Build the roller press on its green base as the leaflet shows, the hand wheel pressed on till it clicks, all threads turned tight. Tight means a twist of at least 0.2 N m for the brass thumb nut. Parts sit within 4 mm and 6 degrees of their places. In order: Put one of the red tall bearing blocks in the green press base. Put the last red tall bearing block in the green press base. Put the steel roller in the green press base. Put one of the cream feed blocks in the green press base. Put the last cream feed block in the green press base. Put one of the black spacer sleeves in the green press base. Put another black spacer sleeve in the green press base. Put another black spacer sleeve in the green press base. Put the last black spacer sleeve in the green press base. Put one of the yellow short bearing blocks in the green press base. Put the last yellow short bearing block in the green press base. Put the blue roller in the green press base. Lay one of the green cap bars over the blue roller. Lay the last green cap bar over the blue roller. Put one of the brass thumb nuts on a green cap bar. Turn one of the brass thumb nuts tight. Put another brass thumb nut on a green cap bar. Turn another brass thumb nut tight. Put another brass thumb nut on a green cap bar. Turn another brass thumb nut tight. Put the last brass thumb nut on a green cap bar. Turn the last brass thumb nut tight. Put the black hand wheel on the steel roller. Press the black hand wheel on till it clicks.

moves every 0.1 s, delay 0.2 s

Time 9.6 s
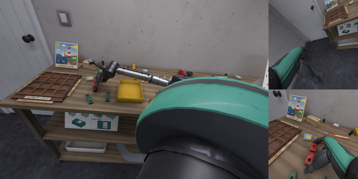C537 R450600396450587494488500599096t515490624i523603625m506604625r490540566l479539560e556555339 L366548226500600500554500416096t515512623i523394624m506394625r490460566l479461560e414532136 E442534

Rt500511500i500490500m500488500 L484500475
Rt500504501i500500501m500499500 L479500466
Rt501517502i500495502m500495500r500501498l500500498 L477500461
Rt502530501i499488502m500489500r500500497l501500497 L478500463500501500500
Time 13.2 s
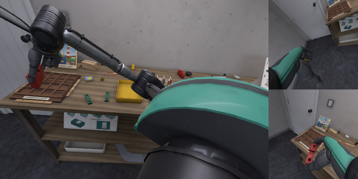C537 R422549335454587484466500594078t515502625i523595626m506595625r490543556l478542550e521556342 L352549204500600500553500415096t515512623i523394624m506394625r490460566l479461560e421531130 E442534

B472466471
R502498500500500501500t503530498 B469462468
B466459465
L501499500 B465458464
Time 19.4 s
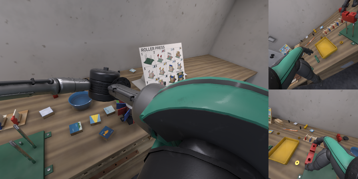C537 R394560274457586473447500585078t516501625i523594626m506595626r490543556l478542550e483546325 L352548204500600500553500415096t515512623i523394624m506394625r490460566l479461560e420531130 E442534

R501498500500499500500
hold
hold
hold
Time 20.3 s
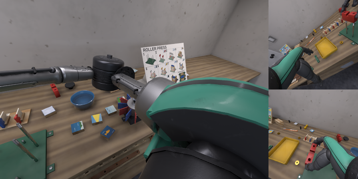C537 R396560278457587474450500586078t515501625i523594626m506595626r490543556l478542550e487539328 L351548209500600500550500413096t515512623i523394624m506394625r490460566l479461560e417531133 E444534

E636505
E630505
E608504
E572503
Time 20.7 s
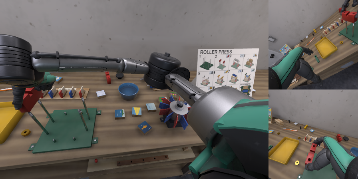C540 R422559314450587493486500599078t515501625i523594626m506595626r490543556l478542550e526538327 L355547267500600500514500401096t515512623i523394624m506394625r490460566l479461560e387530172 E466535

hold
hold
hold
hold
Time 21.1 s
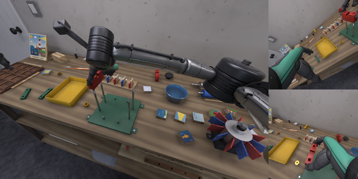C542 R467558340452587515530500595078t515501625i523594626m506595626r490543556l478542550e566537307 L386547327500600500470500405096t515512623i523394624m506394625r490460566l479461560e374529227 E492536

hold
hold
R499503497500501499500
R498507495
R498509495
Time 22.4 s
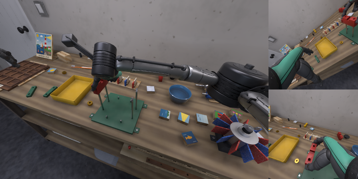C542 R468565340453587516532500595078t516501625i524594626m506595625r490543556l478542550e567539306 L388547329500600500468500405096t515512623i523394624m506394625r490460566l479461560e374529230 E493536

hold
R500503500
R500499500
R500496500
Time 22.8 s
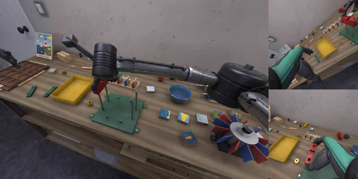C542 R468565340453587516532500595078t516501625i524595626m507595625r490543556l478542550e567540306 L388547329500600500468500405096t515512623i523394624m506394625r490460566l479461560e374529230 E493536

R500500500
R500504499
R501504499
hold
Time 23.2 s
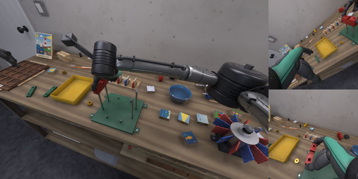C542 R468565339453587516532500595078t515501625i524594626m506595625r490543556l478542550e567539305 L388547329500600500468500405096t515512623i523394624m506394625r490460566l479461560e374529229 E493536

hold
hold
hold
hold
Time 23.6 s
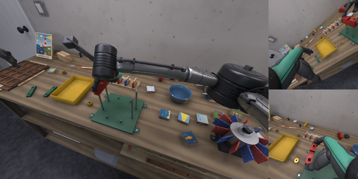C542 R468566339453587516532500595078t515502625i523595626m506595625r490543556l478542550e567540305 L388547329500600500468500405096t515512623i523394624m506394625r490460566l479461560e374529229 E493536

R500498499
hold
hold
R500508499t502534497i499480501m499483498
R500519499t502536497i499479501m499482498
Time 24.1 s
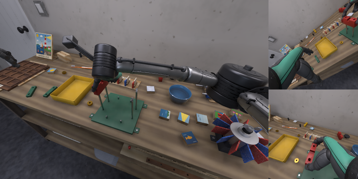C542 R468566339453587516532500595078t515502625i523595626m506595625r490543556l478542550e567540305 L388547329500600500468500405096t515512623i523394624m506394625r490460566l479461560e374529229 E493536

R500530499
R500534499e502512497
R500537499e502513497
R500536499e501514496
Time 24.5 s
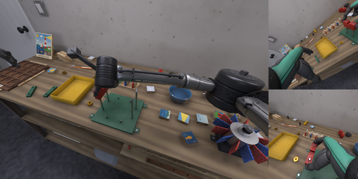C542 R468575339453587516532500595078t515502625i523594626m506595625r490543556l478542550e567544305 L388547329500600500468500405096t515512623i523394624m506394625r490460566l479461560e374529229 E493536

R500535499500500500500e500515496
R500530499e500512496
R500523499
R500515499
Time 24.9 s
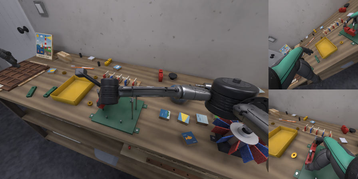C542 R468590339453587516532500595078t515502625i523594626m506595625r490543556l478542550e568549303 L388547329500600500468500405096t515512623i523394624m506394625r490460566l479461560e374529229 E493536

hold
R500501499
hold
hold
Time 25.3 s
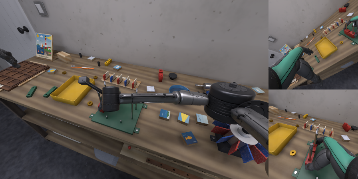C542 R468595339453587516532500595079t515501625i524595626m506595625r490543556l478542550e568552302 L388547329500600500468500405096t515512623i523394624m506394625r490460566l479461560e374529229 E493536

R500500499t501518500i500489501m500491500
Rt499500500i500499500m500499500
Rt500499500i500501500m500501500
Rt500499500i500501500m500501500
Rt500499500i500502500m500502500
Rt500498500m500502500
Rt500494500i500504500m500506500r500498504l501499503
Rt500494499i500505499l500499503
Rt500495499m500503500r500498507l501498506
Ri500501500r500500504l500499503
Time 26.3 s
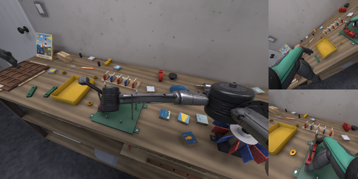C542 R468595339453587516532500595088t515496625i524599626m506600625r490543556l478542551e568553302 L388547329500600500468500405096t515512623i523394624m506394625r490460566l479461560e374529230 E493536

Rr500500504
Rl500500502
R500499500t500499500r500500502
Rr500500502
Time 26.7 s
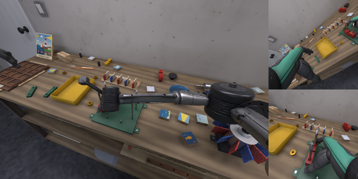C542 R468595339453587516532500595096t515492624i524603625m506603625r490541563l478540556e568553302 L388547329500600500468500405096t515512623i523394624m506394625r490460566l479461560e374529229 E493536

R500494500l501500502
R500485500r500499501
R506475505
R516468512500499500500e516483502
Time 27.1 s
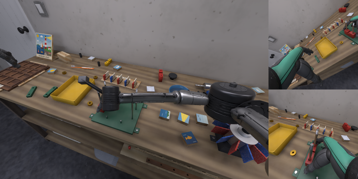C542 R468594339453587516532500595096t515491624i524603625m506603625r490541565l478540559e568552302 L388547329500600500468500405096t515512623i523394624m506394625r490460566l479461560e374530229 E493536

R528468522500498500500e528481499
R540472530500497500500e537484494
R548481537500497500500e541487490
R551491539500497500500e541491486
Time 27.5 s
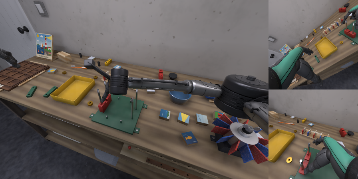C542 R474583344453587515531500595096t515491624i524603625m506603625r490540566l479540559e574546303 L388547329500600500468500405096t515512623i523394624m506394625r490460566l479461560e374529230 E493536

R551498540500497500500e537494484
R552499540500496500500e533495484
R552500540501496500500e528495485
R552500540501497501500e523496486
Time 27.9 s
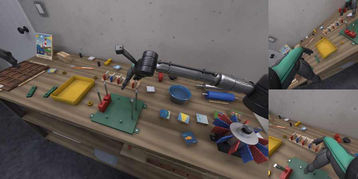C542 R496578362452587513526500597096t515491624i524603625m506603625r490540566l479540559e590543298 L388547329500600500468500405096t515512623i523394624m506394625r490460566l479461560e374530229 E493536

R551500540500497501500e517496489
R552503540500497500500e512497492
R551505540500497500500
R551507540501497500500
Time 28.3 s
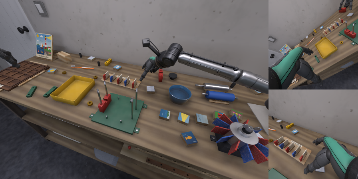C542 R518579378451587510521501598096t515491624i524603625m506603625r490540566l479540559e600540292 L388547329500600500468500405096t515512623i523394624m506394625r490460566l479461560e374529229 E493536

R550510538501497500500
R548511536500497500500
R540510531500498500500
R529508522501498500500
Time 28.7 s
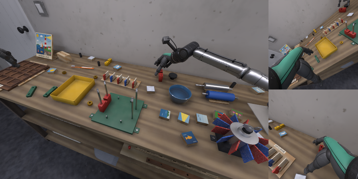C542 R538582394450586508516500599096t515491624i524603625m506603625r490540566l479540559e601541291 L388546329500600500468500405096t515512623i523394624m506394625r490460566l479461560e374529229 E493536

R517505513
R507502505
hold
hold
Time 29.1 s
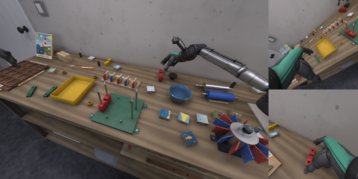C542 R549584402450586507514500599096t515491624i524603625m506603625r490540566l479540559e597543293 L388547329500600500468500405096t515512623i523394624m506394625r490460566l479461560e374529229 E493536

hold
R500500500
R500501501
hold
hold
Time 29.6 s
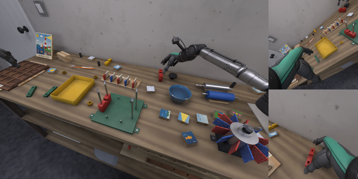C542 R549585403450586507514500599096t515491624i524603625m506603625r490540566l479540559e597543293 L388547329500600500468500405096t515512623i523394624m506394625r490460566l479461560e374529229 E493536

hold
R498508502
R497516503500499500500
R497522503
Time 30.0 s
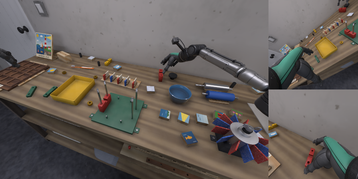C542 R549585403450586507514500599096t515491624i524603625m506603625r490540566l479540559e597543294 L388547329500600500468500405096t515512623i523394624m506394625r490460566l479461560e374529229 E493536

R499523502e494505502
R500522500
R501517500500500499500
R500510500
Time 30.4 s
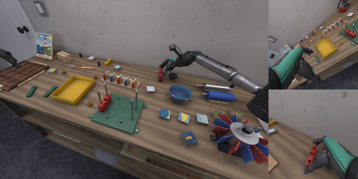C542 R548594404450586507513500599096t515491624i524603625m506603625r490540566l479540559e594546295 L388547329500600500468500405096t515512623i523394624m506394625r490460566l479461560e374530229 E493536

R500504500
hold
hold
R500499500t500504501i500499500m500497500
